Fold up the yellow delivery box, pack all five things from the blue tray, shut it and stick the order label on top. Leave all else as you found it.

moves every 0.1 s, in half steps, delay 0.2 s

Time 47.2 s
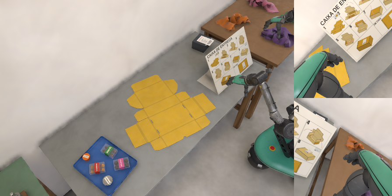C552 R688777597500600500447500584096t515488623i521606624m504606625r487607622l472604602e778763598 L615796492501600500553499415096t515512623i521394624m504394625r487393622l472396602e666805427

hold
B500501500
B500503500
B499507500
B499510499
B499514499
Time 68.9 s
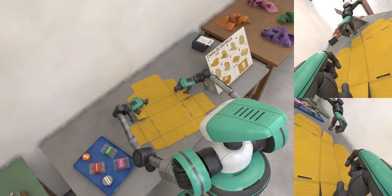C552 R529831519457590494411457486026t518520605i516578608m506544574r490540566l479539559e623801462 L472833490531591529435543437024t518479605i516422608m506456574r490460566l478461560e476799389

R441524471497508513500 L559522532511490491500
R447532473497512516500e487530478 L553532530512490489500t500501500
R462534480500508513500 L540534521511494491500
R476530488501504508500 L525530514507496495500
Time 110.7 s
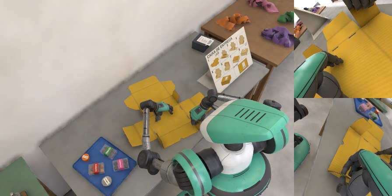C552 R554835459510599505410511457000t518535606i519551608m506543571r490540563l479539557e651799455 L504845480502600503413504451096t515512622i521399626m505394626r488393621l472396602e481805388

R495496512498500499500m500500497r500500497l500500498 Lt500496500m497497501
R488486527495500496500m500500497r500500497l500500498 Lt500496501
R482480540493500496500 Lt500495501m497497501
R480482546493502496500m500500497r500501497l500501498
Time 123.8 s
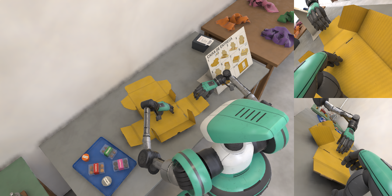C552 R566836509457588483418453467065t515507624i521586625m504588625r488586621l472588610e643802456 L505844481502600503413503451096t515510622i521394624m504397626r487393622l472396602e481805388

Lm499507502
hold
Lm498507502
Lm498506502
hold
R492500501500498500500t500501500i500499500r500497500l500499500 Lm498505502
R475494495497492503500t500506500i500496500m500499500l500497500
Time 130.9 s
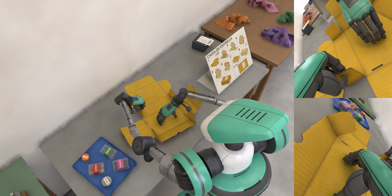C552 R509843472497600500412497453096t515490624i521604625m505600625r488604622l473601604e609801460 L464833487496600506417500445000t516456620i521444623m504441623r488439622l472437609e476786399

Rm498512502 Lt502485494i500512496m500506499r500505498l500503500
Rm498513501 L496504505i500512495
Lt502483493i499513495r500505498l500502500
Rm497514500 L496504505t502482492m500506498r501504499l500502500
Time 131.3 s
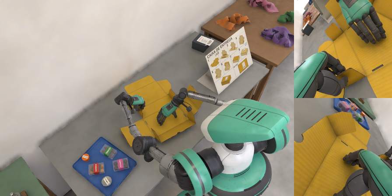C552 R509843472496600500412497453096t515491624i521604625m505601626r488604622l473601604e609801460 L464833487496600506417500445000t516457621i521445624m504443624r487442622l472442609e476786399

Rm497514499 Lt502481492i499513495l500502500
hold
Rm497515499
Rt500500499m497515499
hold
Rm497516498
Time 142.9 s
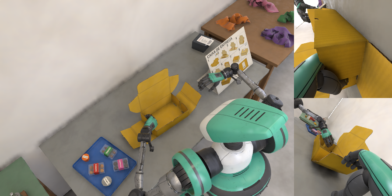C552 R571822515444581481424441474072t515504625i521590626m504591625r488591622l473593608e651794459 L476838465455559568417500445000t516457622i520445625m504445625r487446622l472446610e470809338

hold
hold
hold
hold
R500498500 Lr500500501l499501500
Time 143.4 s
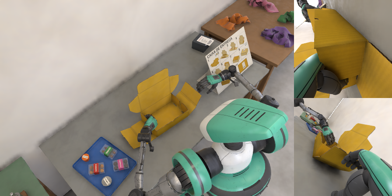C552 R570826515444580480424440473072t515504625i521590626m504591625r488591622l473593608e647796459 L476838465455559568417500445000t516457622i520445625m504445625r487446622l472446610e470809338

hold
hold
Lt503479490m500505497r501507497l499500500
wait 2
R477492491500496503500t500498500i500502500m500502500r500502500l500502499 Li500518492r501503499l502502499
R453484478499494504500t500496500i500504500m500503500r500504500l500503499
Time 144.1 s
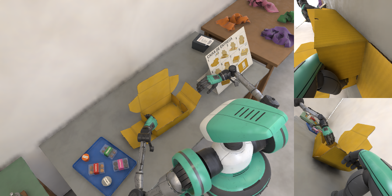C552 R570826515444580480424440473072t515504625i521590626m504591625r488591622l473593608e647796459 L476838465455559568417500445000t516458622i520445625m504445624r487447623l471446610e470809338

R441480474498492506500 Li501519491l500501499
R441480474496492507500t500496500i500503500m500503500r500503499l499504498e478504505
R441482476497496510500t500497500i500503500m500504500r500503499l499503499e478506505
R442484479495498512500t500496500i500504500m500504500r500504500l499503498e477512499
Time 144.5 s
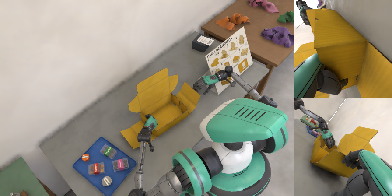C552 R562823512442578477427438471078t515500625i521594626m504593625r488594622l473594607e644797460 L476838465455559567417500445000t515458622i517446624m504445624r487447623l472446610e470809338

R444490473495500512500i499504500m500504500r500504500l499504498e483518496
R445496469495502512500t500497500i499505500m500503500r500504500l500504498e489520491
R447500463495504509500t500497500i499505499m500503500l500505498
R447504463496504507500t500499500i500503499m500501500r500501500
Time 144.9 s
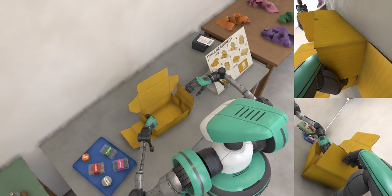C552 R549819506437573474433431471087t515496625i521598626m504598625r487598622l473596607e640799460 L476838465455559568417500445000t515458622i519446625m504446624r487447623l471446609e470809338

R451508469500496503500i500501499l499502499 Lt504478489l499500500
R452512473503490497500i500498500m500498500r500498500l500499501
R453514475504486493500t500502501i500497501m500499500
R453514478506484490500t500511502i500493502m500497500r500496500l500497501
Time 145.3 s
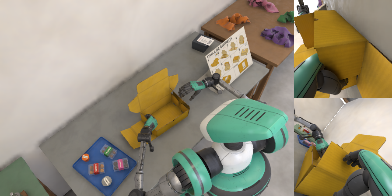C552 R538820498433569472437427473092t515494625i520601625m504600625r487600621l472600605e637803458 L476838465455559568417500445000t515458622i519446625m504446624r487447623l471446609e470809338

R460514485509486487500t501520502i500489502m501495500 Lr500502499l503502500
R471514488514490483500t501521501i500489501m501494500r500496500l499499501
R480512493520494480500t501519500i500490501m500495500l499501500 Li501518491l501501500
R486510498522496477500t500510499i500493500m500496500r500497500l499500500
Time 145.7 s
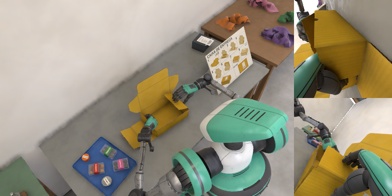C552 R529823494441575469435434463077t515503627i520594627m504597625r487597621l473594607e627802460 L476838465455559568417500445000t515458622i519446625m504445624r487447623l470446609e470809338

R486510501524498478500t500504499i500496500r500496500l500498501e497474516 Ll498500500
R486512501522498480500t500496499i500500499m500499500r500496500l500497501e498476514
R490514499523500483500t499490499i500503499m500502500
R492516501522502487500t499494499i500501499m500499500r500496500l500497501 Li502519491r500501500l503501499
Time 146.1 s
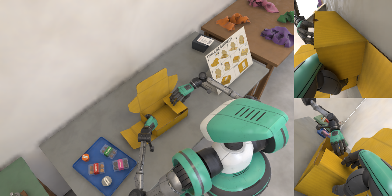C552 R526825493454586478428449453059t516515627i520588627m504591625r488594621l472594608e626797463 L476838465455558568417500445000t515458622i518445625m504446624r487447623l471447610e470809338

R495512503521502491500r500496500l500497501
R497512503521502491500t500500499i500497500 Li502519491l501500500
R499514502521504491500t500501499i500497500m500498500r500497500l500497500
R497514503519504493500t500502499i500496500m500497500r500497500l500497500 Lm501505497r500499500l498500500
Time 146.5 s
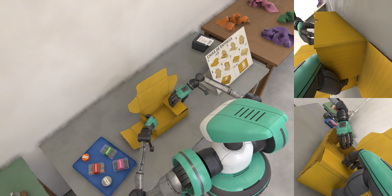C552 R525828494464593494423467445067t515509626i521590626m504591625r488588621l472590609e626795465 L476838465455559567417500444000t515457622i517445624m504446624r487447623l472447609e470809338

R497514503518504494500t500503500i500495500m500496500r500496500l500497500 Li501518491l502502499
R497512503517504496500t500504500i500494500m500496500r500496500l500496500
R500510503514502499500t500504500i500494500m500496500r500495500l500496500 Lt503479490i501518492m500504498r501506497l499500500
R502508504513502500500t500504500i500495500m500496500r500496500l500496500 Li503519491
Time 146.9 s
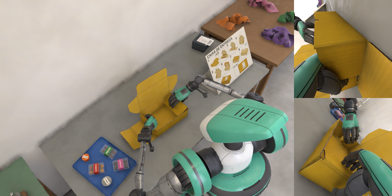C552 R524831495470595509420480444062t515511625i521587625m504587625r488584621l473586609e628794465 L476838465455558568417500444000t516457622i519445625m504446624r487446623l471447609e470809338

R502508504512502502500t500504500i500495500m500496500r500496500l500497500 Lt504478489m500505498r501504498
R502510504510502503500t500504500i500494500m500496500r500496500l500497500
R502510507510502503500t500504500i500493500m500496500r500496500l500496500 Li500517492r500502500l503501500
R502508507512502502500t500504499i500493499m500496499r500496500l500496500
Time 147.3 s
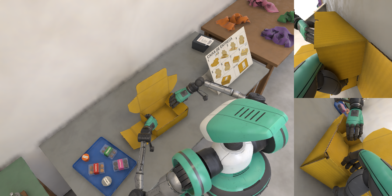C552 R525833496470594518419485443054t515515625i521585625m504583625r488580621l473582609e631795465 L476838465455558567417500444000t515457622i519445625m504446624r487447622l470447609e470809338

R503510505510502503500t500504499i500492499m500496499r500497500l500496500
R503510505510502506500t500504499i500492500m500496500r500497500l500497500 Li498516493l499500500
R505510510508502512500m500497500r500497500l500497500
R507512511506502518500t500503500i500494500m500497500r500497500l500497500 Li497515493r500501499
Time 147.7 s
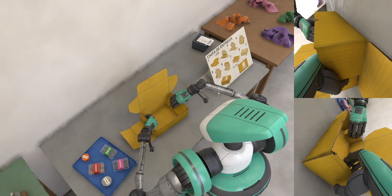C552 R525835497467591527419487443044t515520624i521580625m504578625r488575621l473577609e634796464 L476838465455558568417500444000t517458622i523445625m504446624r487447623l472447609e470809338

R505514510506502521500t500503500i499494500m500497500r500497500l500497500 Lm500504498l502501500
R505514510504504520500t500504499i499493499m500496499r500499500
R505518510502504513500t500505499i499492499m500495500l500498500
R504522508t500506499i500491499r500498500l500498500 Li497517492r501502499l499500500
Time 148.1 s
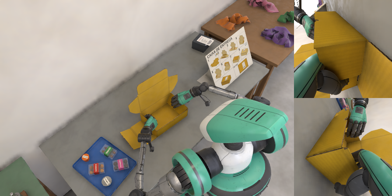C552 R526837498457585532420481444037t515524624i521577626m504576625r488573622l473573609e638799460 L476838465455558568417500444000t517457622i523445625m504446624r487447623l471447609e470809338

Rt500506499m500495500
Rt500506499i500491499m500495499l500497500
R505512507500500500500t501507499i500491499m500494499r500498499l500497500
Rt501506499i500491499m500494499r500497499l500497500
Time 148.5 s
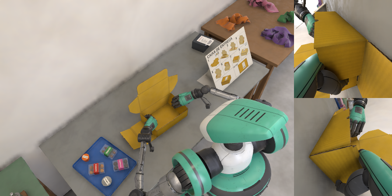C552 R526838499452581533420476444028t516530623i521572625m504573625r488572622l473571609e639801458 L476838465455558568417500444000t517457622i521445625m504446624r487447622l471447610e470809338

Rt501507498i500490498m500493499l500499500
R505512507t501508498i500489498m500493499 Lt501478489i499518491l501499500
Rt501510497l500499500
Rt501511497i500489498m500493499 Lr500502500l502501499
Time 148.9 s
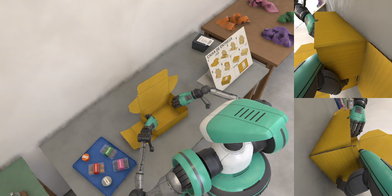C552 R525838499452581533420476444021t516534622i521569625m504570625r488571621l473569609e639801458 L476838465455559567417500444000t517457622i521445625m504446624r487447622l471447610e470809338

Rt501512496i499489497m500493498r500498500l500498500
Rt501513496i499488497m500492498
Rt502515495 Li498518492r500501500l499500500
Rt502516495i500488497m500492498r500498500l500498500
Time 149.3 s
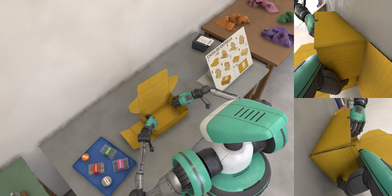C552 R526839499453582533420476445016t515535622i521566625m504568626r488569621l473569609e639801458 L476838465455558567417500444000t516457622i522445625m504446624r487447623l472447609e470809338

R503512505t502517494i500488497r500498500
R503518505t503518493i500487496m500491497r500497500l500497500 Lr501500500
R503522505t503520492i499487496m500491497 Lr500499500l502501500
R503526505t503521491i499487496r500497499
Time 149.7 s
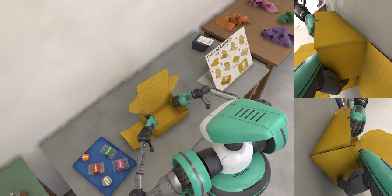C552 R526839499453582534420477445014t515536622i521565625m504566626r488568621l473568609e639801459 L476838465455558567417500444000t516457622i522445625m504446624r487447623l471447609e470809338

R503530505t503522491i499485495m501491497r500496499 Li498518491r500501499l500501500
R503536505 Lt501479490r501505497l498500500
R503540505t504523490m501492497l500497499e498510493
R503540505t504524489i500487495r500497500 Lr501503499l500499500
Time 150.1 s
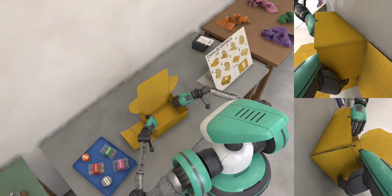C552 R526839499454582534419477446010t514537622i520561625m504563625r487566621l473568610e639801459 L476838465455558567417500444000t516457622i522445625m504446624r487446623l472447609e470809338

R503540505m500493497 Lr500501500l502501500
R503542505t504521491i500491496m500495497l500498500
Rt504516494i500494497m500497498l500499500
R503542505t503510497i500498499m500499499 Lt501478489r500502499l500499500
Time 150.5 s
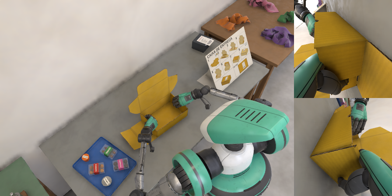C552 R526839499455582535418478446006t514538621i521557624m505560624r487564621l473567609e639800459 L476838465455558567417500444000t516458622i522445625m504446624r487447623l471447609e471809338

Rt502506499i500499500m500499500r500499500l500499500
Rt501502500i500499500m500499500
R503542505t500500499i500501500m500501500r500501500l500501500 Lr501501500l501502499
Rt501500499m500502500r500502500l500502500
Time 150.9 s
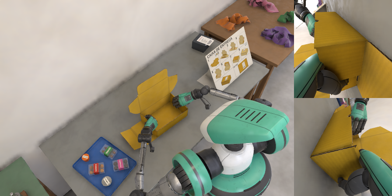C552 R526839499455582535418478447007t513537622i521557623m504560624r487564621l473567609e639800459 L476838465455558567417500444000t516458622i522445625m504446624r487447622l471446610e471809338

Rt501502499i500501500m500501500r500501500l500501500
Rt501502499m500501500r500501500l500501500 Li498518491r500502499l499500500
Rt501501500i500502500m500501500r500502500l500501500
Rr500501500
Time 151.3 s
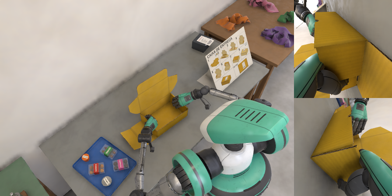C552 R525840499455583534419477446011t513534622i521558623m504561624r487565621l473568609e639801459 L476838465455558567417500444000t516458622i522445625m504446624r487447623l472447609e471810338

Rm500501500
Rt502502499 Lr500501500l502501500
Rl500499500
Rt503495502i500506502m500503501r500498500l500497500 Ll501500500
R506534508t503500501i500503501m500501501r500494500l500493500
R506528508t503507499i500499500m500499500 Lr501500500l499500500
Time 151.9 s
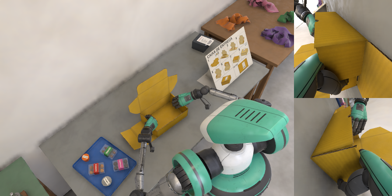C552 R525840499455583533419477446013t513533622i521560624m504563624r487566621l473569609e639801459 L476838465455558567417500444000t516458622i521445625m504446624r487447623l472447609e471810338

R506524508t502519494i500491497m500495498r500499500l500499500
R506518508t503528488i499486495m500492497r501496499l500498500
R505514507t504530486i499487495r501495498
R505510507m500495499r501495499 Li498519491r500501499
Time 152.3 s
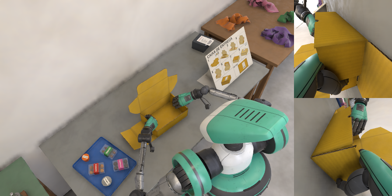C552 R526840499455583533419478446010t515535623i521557623m504561623r487562622l473565609e639801459 L476838465455558567417500444000t516458622i521445625m504446624r488447623l471447609e471810338

Rt503527488i500492497
Rt503524490i500493498r500497499l500497499 Lt500478489l502501500
R503510505t502520493i500496499m500498500
Rt501514495i500498500m500499500 Ll501500500
Rt501511496i501500500m500501500r500498499l500499500
R503514505
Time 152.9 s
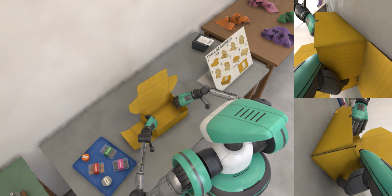C552 R526840499456583534419479446006t516536623i520555623m504558624r488561622l473565609e639800459 L476838465455558568417501444000t516458622i522445625m504446624r488447623l472447610e471809338

R503518505t501515494i500497499m500499499
R505522507t502526489i499492497m500496499r500497499l499498500
R505526507t503530486i499490496m500495498r500496499
R505528507t504531485i499489495m500494498l500497499
R505532507t504531485m500494498
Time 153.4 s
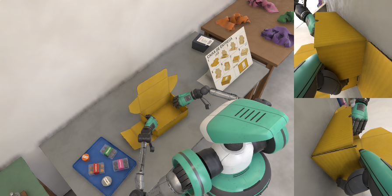C552 R526840499455582534419478446006t516535623i521555623m504558623r488561621l473565609e639800459 L476838465455558568417501444000t516458622i522445625m504446624r488447623l472447610e471809338

R503536505r501495498
R503538505t504531485l500498500
R505540507
hold
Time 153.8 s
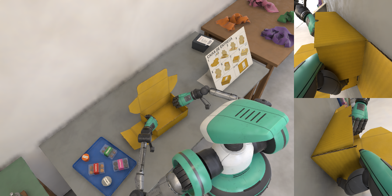C552 R526840499455583534418478446005t515536623i520554623m504558623r487561622l473565609e639800459 L476838465455558568417501444000t516458622i522445625m504446624r488447623l472447610e471809338

Rr500496499
hold
Rt504528487i500491496 Lt501477488i497519490m501505497l499500500
Rt503523491i500494498m500496499 Lr499500500
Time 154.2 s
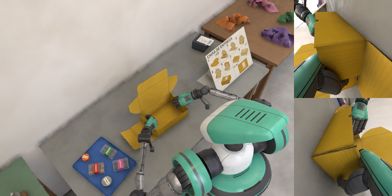C552 R526840499456583534418478446005t515536623i520554623m504558624r488561622l473565609e639800459 L476838465455558567417500444000t516458622i522445625m504446624r488447623l472447610e471810338

R503542505t502516495i500496499m500498500r500498499l500498500 Lt501477489m501505498l501501499
R503544505t501506499i500499500m500499500r500499500l500499500
Rt500500499i499500500m500500499r500501500l500501500 Lt500479490i497518492m500502500r501506497
Rt500500499m500500499 Lt500478489i497518491m500503499l499499501
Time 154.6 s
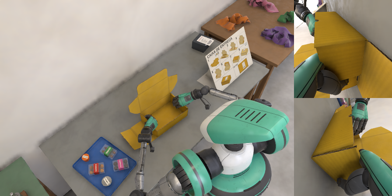C552 R526840499456583534418478446006t514536623i521554623m504558624r487561622l473565610e639801459 L476838465455558567417500444000t517458622i522446625m505446624r487446623l471447609e471810338

Rt501502499i500500499r500499500 Lt500477489i496519491m500504498r501503499
R505542507t501501500i500501500m500501500r500501500 Lm500503498r500500501l501501500
hold
Rt501502500i500501500
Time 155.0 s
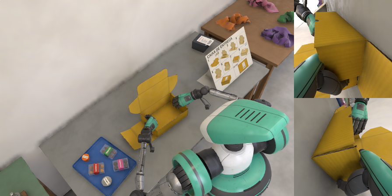C552 R525840499455583533419478446008t514533623i520555623m504558623r487562622l473566610e639801459 L476838465454558568417501444000t517459623i526447625m505447624r487448622l471446610e471810338

Lt502476488i501517491l499499500
Rt502503499i500499499
Ri500499500
Rt502504499 Lt502477489i503516493r500499500l502501499
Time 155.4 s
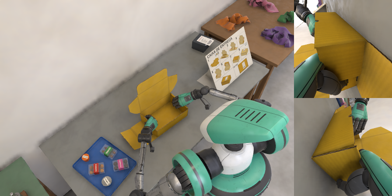C552 R525840499455583533419477446010t514533623i520556623m504559624r487563622l473566610e639801459 L476838464455559567417500444000t515458622i518446624m504446624r487447623l472447609e470809338

Rt502500501i501508503m500503502l500498500
Rt502502500i501506502m500502501r500495500l500494500
Rt501499501i501506502m500503501r500501500l500499500 Lm500503499r501505498l497498501
Rr500501500
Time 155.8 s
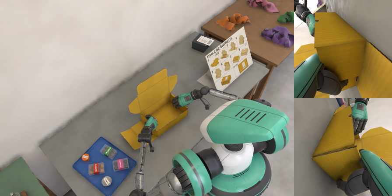C552 R525841499455583533419477446012t515532624i520559624m504561625r487563622l473565610e639801459 L476838464455559567417500444000t515458622i517446624m504446624r487446623l472447609e470809338

Rt501499501l500502499 Li503517492r500501499l501501500
R506540508
hold
Rl500499500 Li503518492m500504498r501502499l498500500
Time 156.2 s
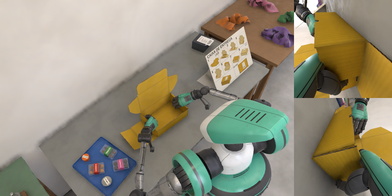C552 R525841498455583533419477446017t515531625i521562625m504563625r487563622l473565609e639801459 L476838464455559567417500444000t515458622i517446624m504446624r487447623l471446609e470809338

Rl500499500 L499504507500500500500
Rt500501499
Lr500501500l502501500
L499506504
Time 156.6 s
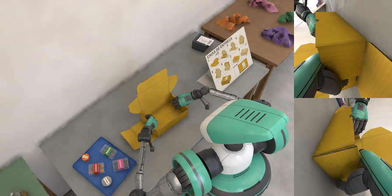C552 R525841498455583533419477446017t515531625i521562625m504563625r487563622l473565609e639801459 L476838464455560566417500444000t515458622i518446624m504446624r487447622l471447609e470809339

L500504506500500500500
Lt502476488r500502500l498500500
hold
Rt499501500
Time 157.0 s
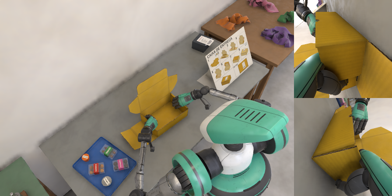C552 R525841499455583533419477446016t515531624i521562625m504563625r487563622l473565609e639801459 L476838465455560566417500444000t515458622i519446625m504446624r487447623l472447609e471810338

Rt499500500r500499500 Lt502478490i501517492r500499500l502501500
R504536508t500501500i500499500r500496500l500496500 L498508506502502501500t501489496i501508497m500502499l502500500
R504530508505494504500t501507498i500496499m500498500r500495500l500495500 L496512505505502504500t499500500i499500500m500500501r500500499l501500500
R504524511506492502500t502514496i499493498m501497499l500497500 L497512503505502504500t499501500i498499500m500499500r500499500l499499500
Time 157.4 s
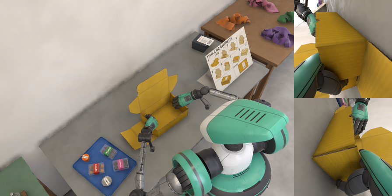C552 R525841499455583533419477446016t515531624i521562625m504563625r487562622l473565609e639801459 L476838465455560566417500444000t516458622i521446625m504446624r487447623l471447610e471810338

R501518511t502517495i499492498m501496499r500497499l500499500 L499512504t499499500i499501500m500500499r500501500
R500512513503494503500t501515495i500495498r500496499l500499500 Lt499499499i499500499m500500499r500499500l499499500
R498508512t501516495i500496499m500497499 L499510504t499499499m500499500l500499500
R497502510502494504500 L500502500t500506500i499493500m500493501r500492500l499493500
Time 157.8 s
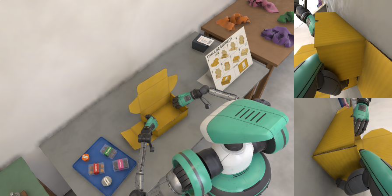C552 R525840499456583533420480444008t516534624i520555624m505559624r487559622l473563609e638801459 L476838465455558568417500444001t515460623i520444625m504445624r487446623l471446610e470809338

R495496509 L504492495t500508501i501492500r501493499l501490500
R495494506t501516495i500496499m500498500r501495498l500498500 L506476490t500511501i501492500m500493500r501490499l500490500
L510456485t500512501i502494500m500494500r500495499l502492500
R500498497500498503500 L512442479t500508501i501495501m500494501r500492500l501493500
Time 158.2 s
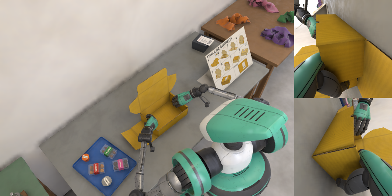C552 R525840501455583534421481442007t515535624i521555624m504558624r487559623l473563610e637800460 L477837464455558567417500444013t515466623i519438625m504439625r487440622l470438610e470809337

Rt501516495i500494498m500497499l500498499 L514432475500502497500t500505501i501495501m500493501r500493500l501494500
R505500494499502502500r500497499 L508438475495504490500t500503500i501495500m500494500r500493500l501493500
R515500489499506502500 L497450476487506481500t500504500i501494500m500494500r500494500l501494500e474460494
R520500486502508501500t501516494l499500500 L484466479481510470500l501495500e473460501
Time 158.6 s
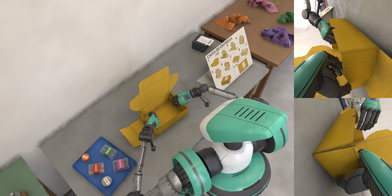C552 R525840501454582533422480441006t516535624i521555624m504557624r487558622l473561609e637800460 L479823459456559568416501445029t515476624i521431625m504431625r488431622l472430610e467805333

R519498484502510501500 L476480479476514461500t500504500i500496500m500496500r500496500l500496500
R520500483499510502500r501496499 L471488478474514457500t500505500i500496500m500495500r500496500l500495500
R519498484499508502500l500499500 L470488480472514455500i500495500m500495500r500495500l500494500
R519498484499508502500 L464494480472514455500t500505500i500496500m500496500r500496500
